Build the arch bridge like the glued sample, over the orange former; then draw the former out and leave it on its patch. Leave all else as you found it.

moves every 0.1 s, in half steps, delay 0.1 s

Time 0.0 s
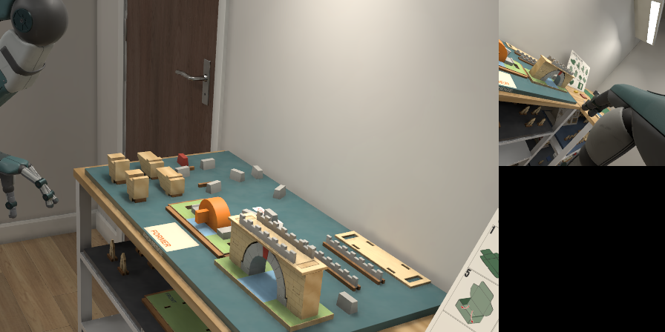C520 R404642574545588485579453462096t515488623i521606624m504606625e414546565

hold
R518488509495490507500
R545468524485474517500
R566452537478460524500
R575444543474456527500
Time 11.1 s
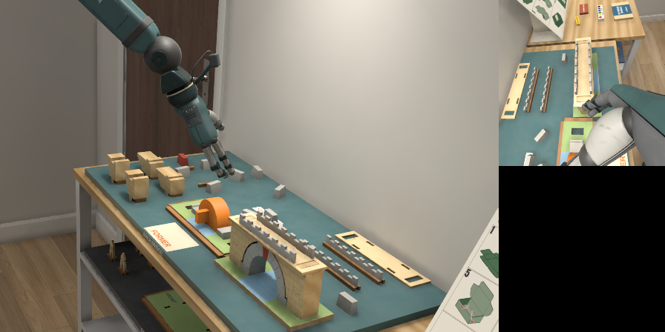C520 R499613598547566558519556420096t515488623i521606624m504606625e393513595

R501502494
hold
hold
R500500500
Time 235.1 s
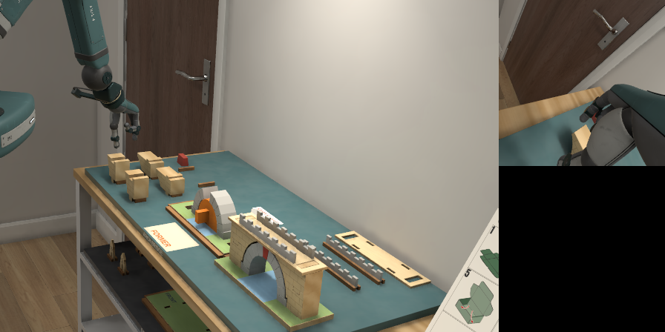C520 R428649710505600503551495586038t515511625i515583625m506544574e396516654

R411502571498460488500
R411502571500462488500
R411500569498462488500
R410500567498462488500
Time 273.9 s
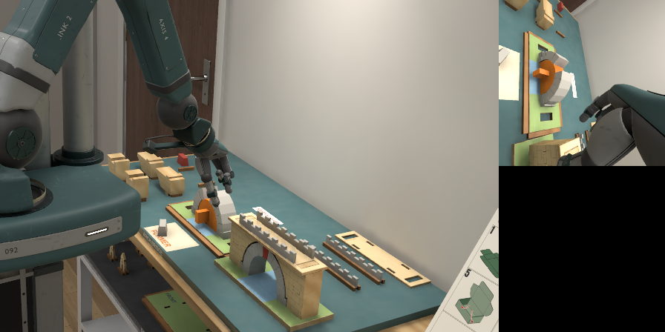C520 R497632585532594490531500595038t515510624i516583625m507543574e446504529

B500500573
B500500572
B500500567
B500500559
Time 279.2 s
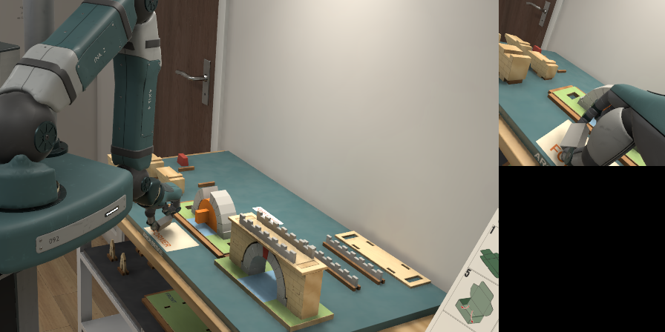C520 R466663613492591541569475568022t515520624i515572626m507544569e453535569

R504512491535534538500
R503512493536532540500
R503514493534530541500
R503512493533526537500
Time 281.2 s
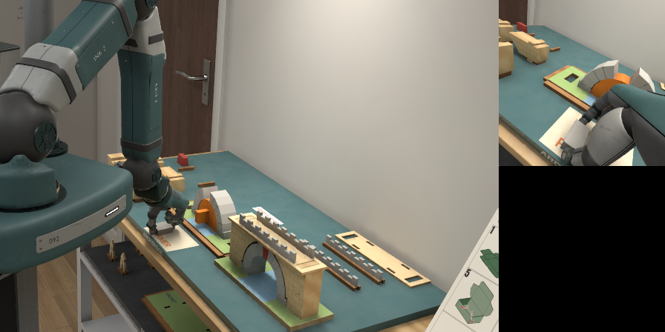C520 R467668613478594526577500564022t515520624i515572626m507544569e453532567

R497498505483470483500
R497498505484468480500
R497500505486468480500
R496500503488468480500
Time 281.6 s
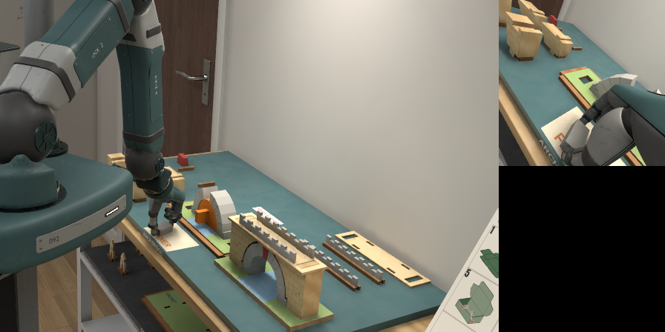C520 R467668614487599509560500580022t515520624i515572626m507544569e451530566

R496500503488468480500
R494500503490468479500
R494500501492468479500
R494500501492468479500
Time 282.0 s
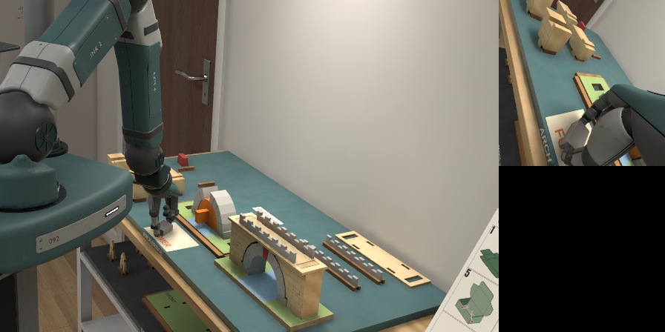C520 R467668614502600500538500593022t515520624i515572626m507544569e450530567

R494500501494468479500
R494500499496468478500
R494502499498468476500
R494502499498468476500
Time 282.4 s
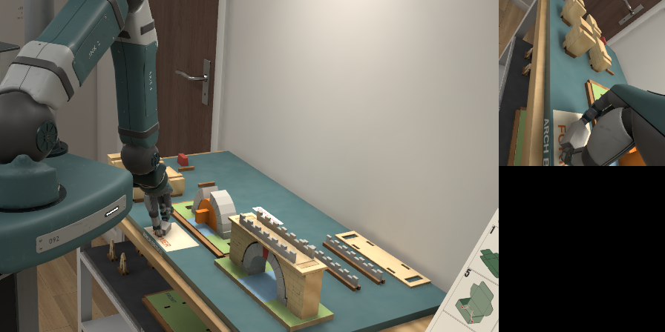C520 R466668614519598497514500599022t515520624i515572626m507544569e448530567

R493502497500470476500
R493502497501470473500
R495502497503470473500
R495502497505472473500
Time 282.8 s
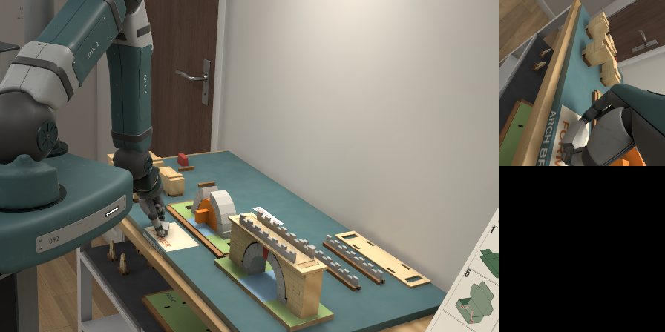C520 R466668614537593504490500600022t515520624i515572626m507544569e447531569

R495504497507474472500
R495504495509474470500
R495504495509476470500
R495504495511478470500
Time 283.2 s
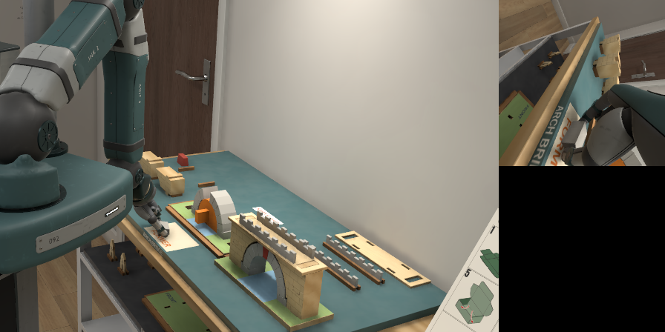C520 R465668614554582518470499595022t515520624i515572626m507544569e446535572

R497504496511482472500t500503500
R500504498507490482500t500501500i500499500
R500502498t500499500i500501500
Rt500497500i500504500
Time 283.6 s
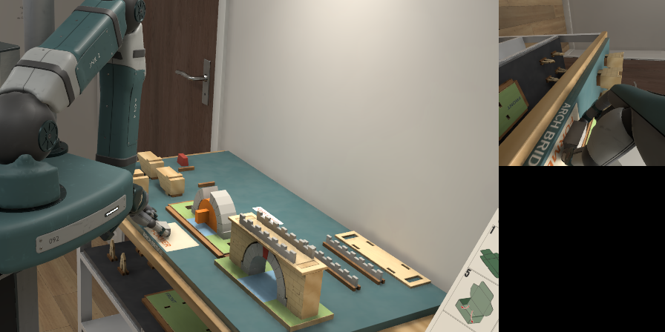C520 R465668613566569531458500591023t515520624i515572626m507544569e446541575

R500498500500500500500t500495500i500505500
Rt500490500i500511500m500500503
R500500500t500494500i500508500m500500504
Rm500500504
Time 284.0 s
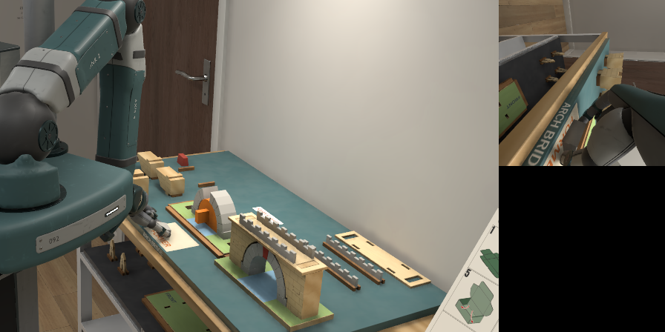C520 R465668613566569531458500591030t515515624i515577626m507544569e446541575

Rm500500503
hold
hold
hold
R503498504499504506500
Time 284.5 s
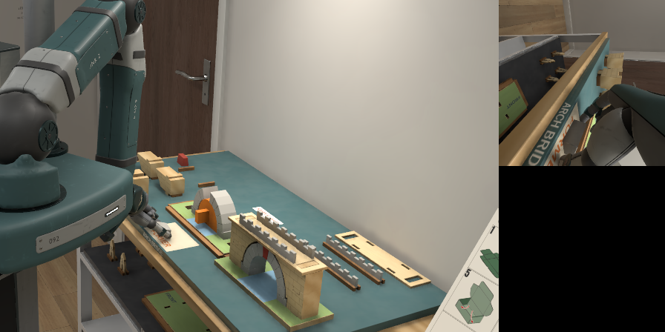C520 R465668613566569531458500591037t515511624i515583626m507543574e446541575

R505496505496508513500t500505500i500496500
hold
R502500502499502504500i500496500
Rt500504500i500494500
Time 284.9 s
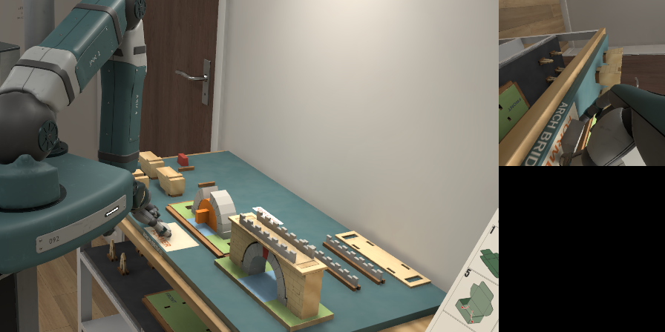C520 R466668614563573527461499592031t515515624i515580626m507543574e446539574

R500500500500500500500t500504500
Ri500494500
Rt500504500i500493500
Rt500504500i500493500
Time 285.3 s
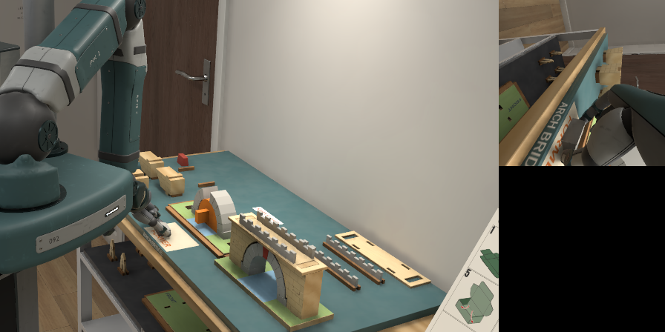C520 R466668614563573527461499592025t515519624i515574626m507543574e446539574

Rt501500500i500496500
Rt501503500i501495499m499500499
Rt501504499m500500497
Rt500507499i501494499
R500496500m500500497
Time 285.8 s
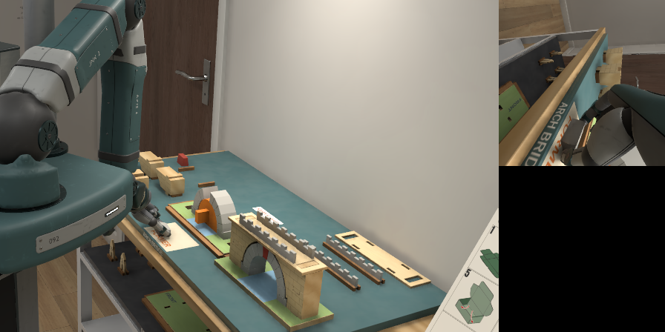C520 R466668614563573527461499592023t515519625i515570626m506543573e446539574

R502482500501504504500t500506499m500500497
R504466501502510512500
R509452503505522526500
R513442504507532537500
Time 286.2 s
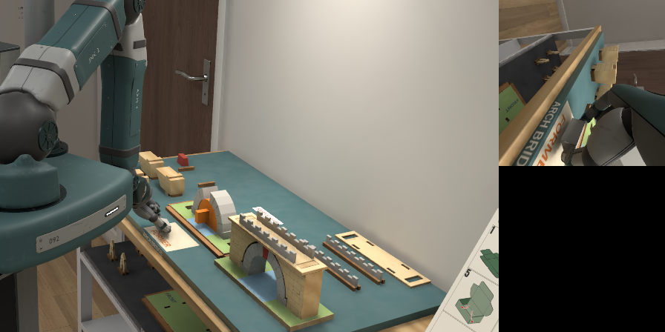C520 R466664614561575525465497593022t515520624i515571626m507544569e446535572

R517438505509538541500
R517438505509540541500
R521440504509540541500
R525442506509542541500
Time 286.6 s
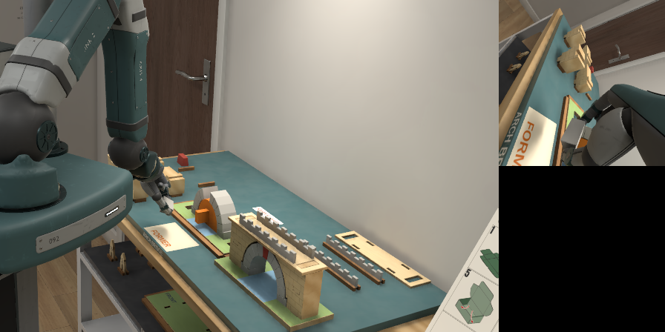C520 R468652615541589517494485599022t515520624i515571626m507543569e445521561

R534448508509544539500
R543458511511544537500
R551472511511546537500
R555484512510546535500
